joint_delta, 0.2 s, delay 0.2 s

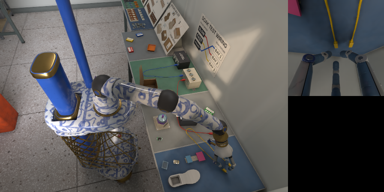R joints 31 71 23 61 -77 40 30, 702 -333 857, 31 -52 -79, 95 7 32, 26, tips 0 -21 146, 18 10 147, -18 10 146. Torso joints 585. Base. Camera 208 -567 1808, 6 60 -80, 100 -5 4

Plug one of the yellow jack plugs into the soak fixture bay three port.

R495513491493491489512499t500500500i500500500m500501500 B500500500
